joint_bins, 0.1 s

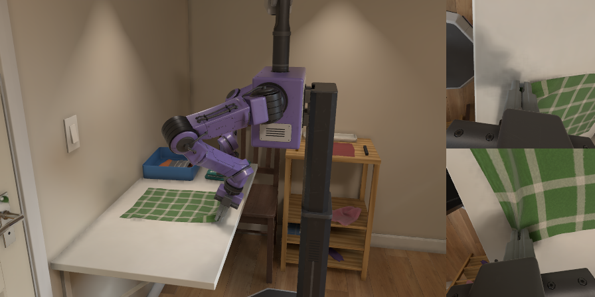R joints 65 38 65 125 -107 -85 33, 263 -95 811, 0 -1 -100, 100 0 0, 2. L joints 81 37 31 138 -16 87 17, 241 169 811, 38 -1 -93, 93 1 38, 5. Torso joints 845. Base. Camera -71 1509 1526, 21 -93 -31, -98 -22 0

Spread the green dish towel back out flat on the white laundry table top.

126 126 127 124 126 131 126 0 122 121 126 124 115 140 131 0 128 128 128 128
